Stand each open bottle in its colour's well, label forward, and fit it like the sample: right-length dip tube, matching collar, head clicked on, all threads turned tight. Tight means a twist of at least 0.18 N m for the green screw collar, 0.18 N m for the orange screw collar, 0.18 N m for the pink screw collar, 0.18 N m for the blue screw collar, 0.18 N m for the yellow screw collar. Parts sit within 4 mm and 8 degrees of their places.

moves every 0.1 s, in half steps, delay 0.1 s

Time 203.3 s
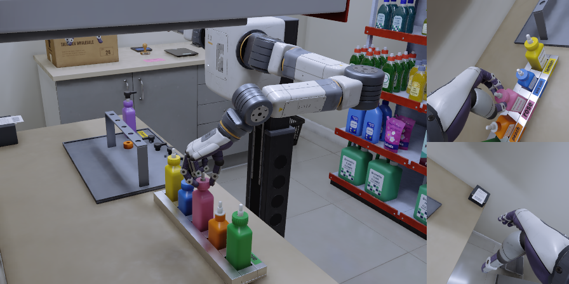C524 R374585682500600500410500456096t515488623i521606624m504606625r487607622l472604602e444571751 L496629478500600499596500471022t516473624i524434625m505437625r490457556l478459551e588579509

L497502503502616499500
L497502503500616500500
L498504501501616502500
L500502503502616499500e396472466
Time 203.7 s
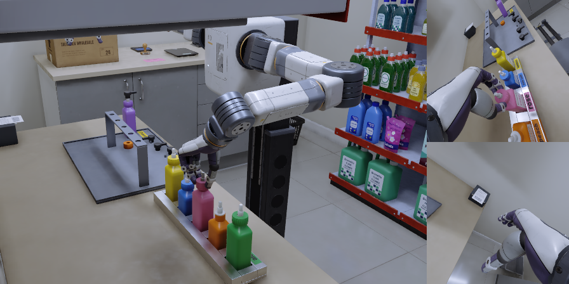C524 R374585682500600500410500456096t515488623i521606624m504606625r487607622l472604602e444571751 L495629478499600499555500416023t515473624i524434625m507437625r490457556l478459551e570574500

Re500500500 L500502503502616499500
L500502503502616499500e408472482
L500502503500618497500
L501502502499616498500
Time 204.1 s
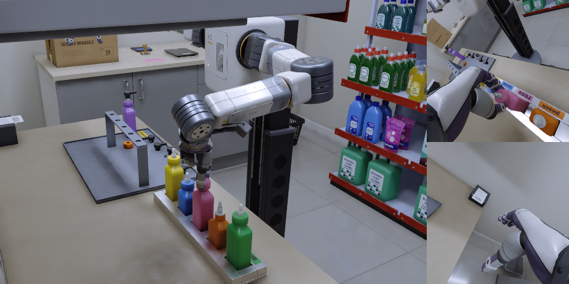C524 R374585682500600500410500456096t515488623i521606624m504606625r487607622l472604602e444571751 L495629479499600500467500406023t515473624i524434625m507437625r490457556l478459551e552569496

L501502502502588499500e460490497
L501502502502544499500
hold
Lt502483495i498511497m500504499
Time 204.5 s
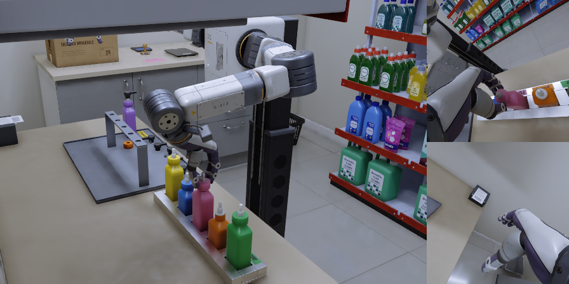C524 R374586682500600500410500456096t515488623i521606624m504606625r487607622l472604602e444571751 L496629479500600501433501426023t515473624i524434625m507437625r490457556l478459551e547568495

Lt502482495i498512497m500505499
L500502500500498500500t501491498i499506498m500503499
Lt500501500i500500499m500500499
L500502500500480500500t500502500i500498500m500498500
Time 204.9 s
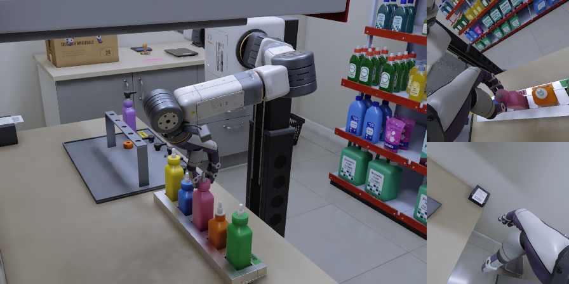C524 R374586682500600500410500456096t515488623i521606624m504606625r487607622l472604602e444571751 L496629479500600501434501425025t515475624i524433625m507436625r490457556l478459551e547568495

L502502499500454500500t500504500i500496500m500496500
L502502499500428500500t500506500i500493500m500490500r500501502l500501502
L502502499500410500500m500492500r500501504l501503503
L502500499500400500500t500502500i500497500r501503505l501502505
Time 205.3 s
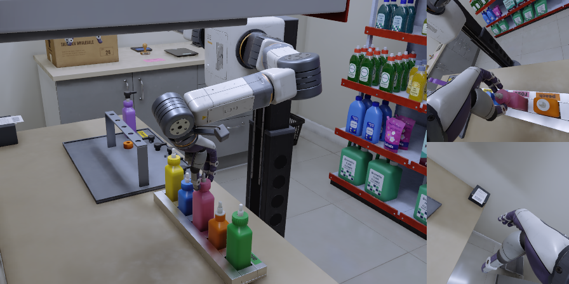C524 R374586682500600500410500456096t515488623i521606624m504606625r487607622l472604602e444571751 L496629479500600500474500404038t515480624i524427625m507427625r490458558l478460553e553570496

L502500499498400501500r500501506l501501503
L502500499498398501500
L500500500500398500500r500499503l500500502
L500500500501396502500r500500502
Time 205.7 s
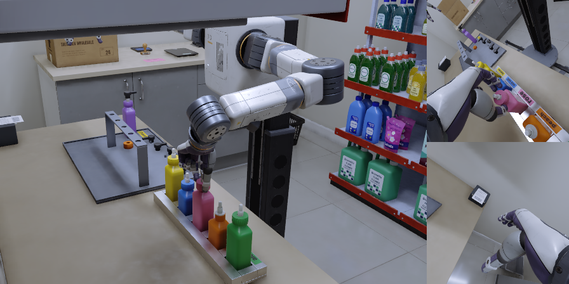C524 R374585682500600500410500456096t515488623i521606624m504606625r487607622l472604602e444571751 L496630479500600500552500414039t515480624i524426625m507426625r490459564l478461557e569574499

L501500502498398501500r500500502e589528542
L501500502498396501500l501500502
L500500500498398501500e578534547
L500500500500400500500
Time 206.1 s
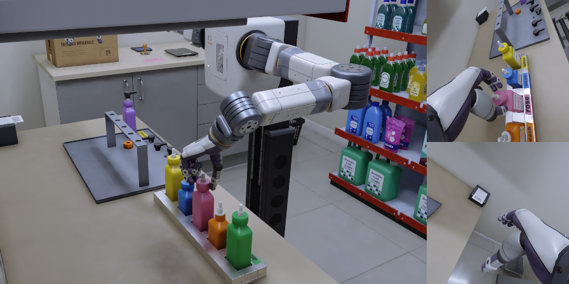C524 R374585682500600500410500456096t515488623i521606624m504606625r487607622l472604602e444572751 L496630478501600499593499463039t515480624i524426625m507426625r490459566l479461559e586579508

L500502500500402500500
L500502500500402500500e542510533
L500500500500408503500
L497498500500410503500
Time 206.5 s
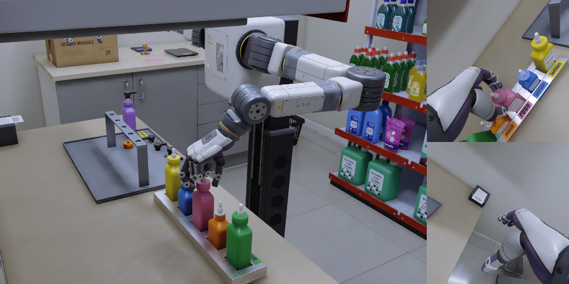C524 R374585682500600500410500456096t515488623i521606624m504606625r487607622l472604602e444571751 L496630478501600500596499529039t515480624i524426625m507426625r490459566l479461559e595582514

L500502500500410500500
L499500498500414500500e488500489
L500500497500442500500
hold
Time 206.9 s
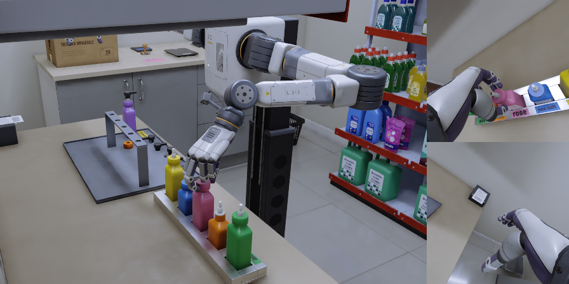C524 R374586682500600500410500456096t515488623i521606624m504606625r487607622l472604602e444571751 L496630478501600500565500576039t515480624i524426625m507426625r490459566l479461559e594581513

hold
L500500500500500500500
hold
hold
Lt500496500i500504500m500504500
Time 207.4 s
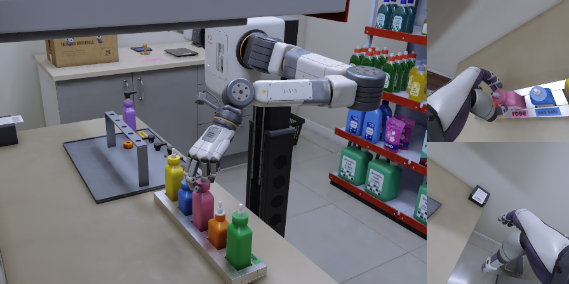C524 R374585682500600500410500456096t515488623i521606624m504606625r487607622l472604602e444571751 L496630478501600500564500576039t515480624i524426625m507426625r490459566l479461559e594581513

L502500499i500505500
Lt500496500m500504500
L502500499500504500500t500496500i500505500m500504500
L500500500500528500500i500504500m500504500
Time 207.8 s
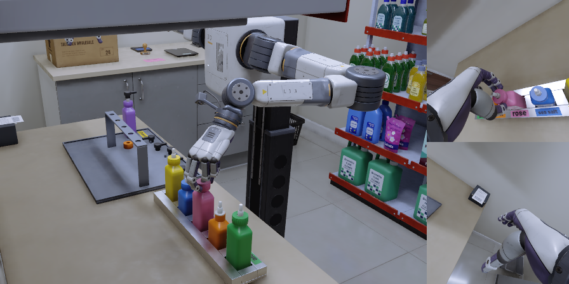C524 R374585682500600500410500456096t515488623i521606624m504606625r487607622l472604602e444571751 L496630478501600500565500576029t515475624i524432625m507431625r490459566l479461559e594581513

L500502500500554500500t500499500i500504500m500504500
L502502499500572500500t500494498i499502499m500502499
L502502499500582500500t501486496i499505498m499504498r500500497l500500498
L500500497500586500500t501480495i499507498m499507497
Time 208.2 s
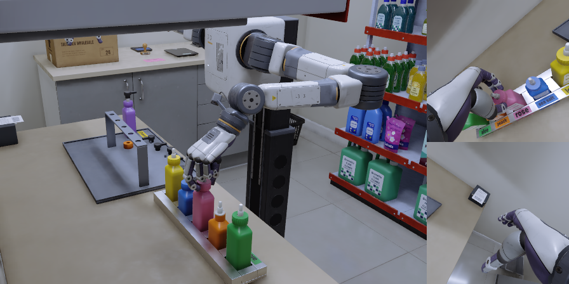C524 R374585682500600500410500456096t515488623i521606624m504606625r487607622l472604602e444571751 L496630478501600500595499532024t516472623i524434625m506432625r490459564l479461558e596580515

L499500498500588500500t500483495i499507498m500509497r500500497l501500497
L498500501500592500500i499508498m500510497r500500497
L498500501500598500500i499509498l501499497
L498500501501602502500r500500497
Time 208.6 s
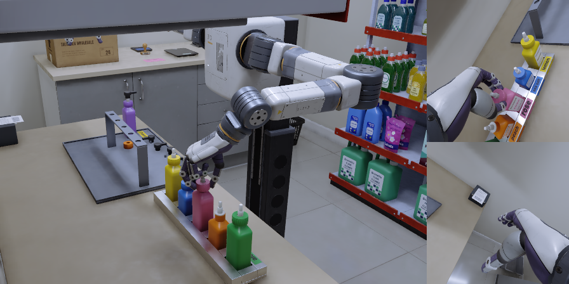C524 R374585682500600500410500456096t515488623i521606624m504606625r487607622l472604602e444571751 L496630478501600499597499476023t516472623i524435625m506433625r490459561l479461555e589579509

L498500501501604502500t499483495l500500498
L500500500500606500500r500499497l500500498
L500500500500604500500
L498500501500602500500
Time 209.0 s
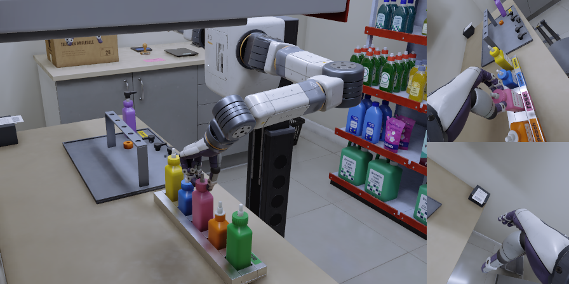C524 R374585682500600500410500456096t515488623i521606624m504606625r487607622l472604602e444571751 L496630478500600500556500417023t516472624i524435625m506433625r490459558l479460553e573575501

L498502501499604498500i498507498m500510496r500499498l500499499e410482472
L498502501499604498500e414478480
L500500500499604498500
L500500500499604498500r499499499l500499499
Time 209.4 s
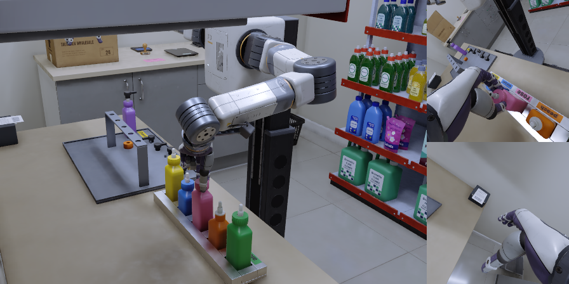C524 R374586682500600500410500456096t515488623i521606624m504606625r487607622l472604602e444571751 L496630478499600500487500401023t515472624i523435625m506433625r490458557l479459552e556571496

L500502500499604498500e444488493
L500502500499590498500
L500500500499552498500
Lt499485496m500509496
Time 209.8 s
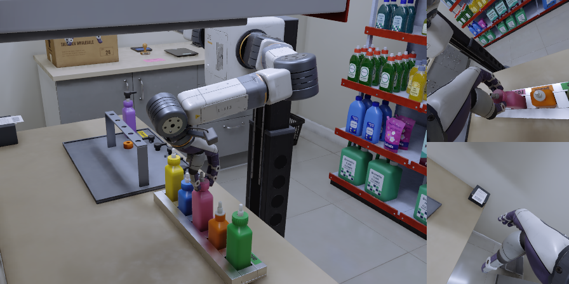C524 R374586682500600500410500456096t515488623i521606624m504606625r487607622l472604602e444571751 L496630478499600500434499425023t515472624i523435625m506433625r490457556l478459551e548569495

Lt498489498i500504499m500507498
hold
hold
Lt499490497m500506497
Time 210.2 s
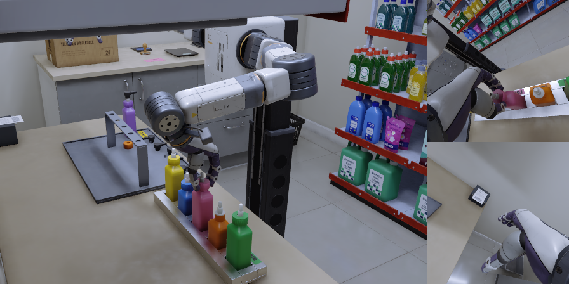C524 R374585682500600500410500456096t515488623i521606624m504606625r487607622l472604602e444571751 L496630478499600500433499425024t514472624i524435625m506432625r490457556l478459551e548569495

L501500502500494500500t500496499i500501500m500503499
L503500500500470500500t500501500i500499500m500499500
L502500499500444500500t500503500i500497500m500497500
L502502499500418500500t500505500i500495500m500496500
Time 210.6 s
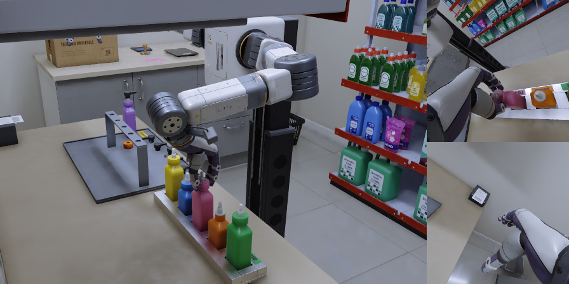C524 R374586682500600500410500456096t515488623i521606624m504606625r487607622l472604602e444571751 L496630478500600499456499410029t514475624i524433625m506430625r490457556l478459551e550570495

L500502500500402500500t501506500i500493500m500494500r500502503l500500502e552508508
L500500500501394502500m500497500r501503504l500501503
L500498500501392502500r500502506l501502506
L503498500501392502500
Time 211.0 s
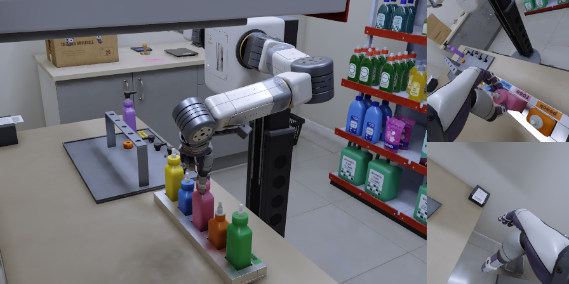C524 R374586682500600500410500456096t515488623i521606624m504606625r487607622l472604602e444571751 L496631478500600499520499402039t515480624i524427625m506426625r490460560l478460554e563573497

L501500502500394500500r500500502l500500503
L500500500498394501500r500500502l500500502
L500500500498394501500r500500502e589526545
L501500502498392501500r500500502
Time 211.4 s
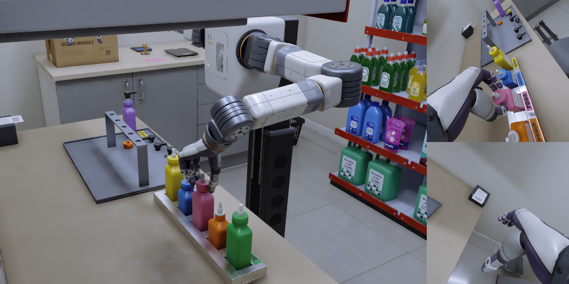C524 R374586682500600500410500456096t515488623i521606624m504606625r487607622l472604602e444571751 L496631478501600500582499442039t515480624i524427625m506426625r490460564l478460558e581577505

L500500503500394503500r500500502l501500501e573528548
L500498500500400503500
L498498501498408501500
L500500500500412500500
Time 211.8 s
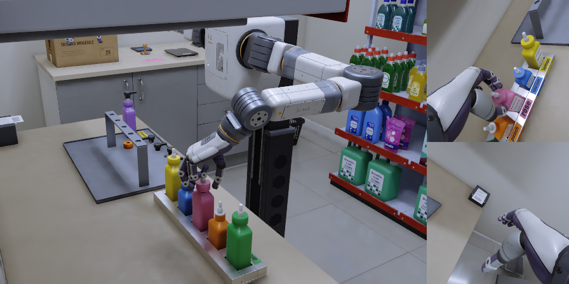C524 R374585682500600500410500456096t515488623i521606624m504606625r487607622l472604602e444571751 L496631478501600500599499517039t515480624i524427625m506426625r490460566l479461559e594580513

L498500501500414500500e517498514
L500500500500414500500
L500500500500410500500e492506494
L499500498500408500500
